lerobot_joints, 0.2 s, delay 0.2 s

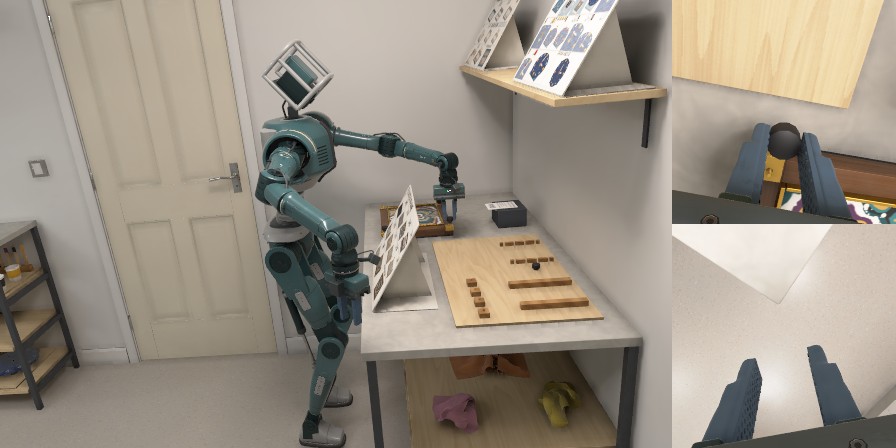R joints 62 89 -83 51 -76 73 -91, 284 -736 116, 0 0 -100, 78 -62 0, 37. L joints 76 3 -84 50 -104 84 139, 569 23 102, 0 0 -100, -100 -4 0, 23. Torso joints 464. Base. Camera 482 -1887 770, -17 93 -33, 98 14 -11
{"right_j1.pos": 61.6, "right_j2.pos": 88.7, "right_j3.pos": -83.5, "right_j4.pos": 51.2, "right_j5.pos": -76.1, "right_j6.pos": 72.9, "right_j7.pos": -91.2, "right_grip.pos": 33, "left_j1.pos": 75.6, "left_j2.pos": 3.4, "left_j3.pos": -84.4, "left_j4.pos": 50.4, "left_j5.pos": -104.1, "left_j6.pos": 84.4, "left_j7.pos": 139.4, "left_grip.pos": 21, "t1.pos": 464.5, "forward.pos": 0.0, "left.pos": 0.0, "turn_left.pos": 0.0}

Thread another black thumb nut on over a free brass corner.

{"right_j1.pos": 61.6, "right_j2.pos": 88.7, "right_j3.pos": -83.5, "right_j4.pos": 51.2, "right_j5.pos": -76.1, "right_j6.pos": 72.9, "right_j7.pos": -91.2, "right_grip.pos": 33, "left_j1.pos": 75.4, "left_j2.pos": 2.3, "left_j3.pos": -82.8, "left_j4.pos": 46.0, "left_j5.pos": -105.4, "left_j6.pos": 84.3, "left_j7.pos": 167.2, "left_grip.pos": 12, "t1.pos": 464.5, "forward.pos": 0.0, "left.pos": -0.2, "turn_left.pos": 0.0}
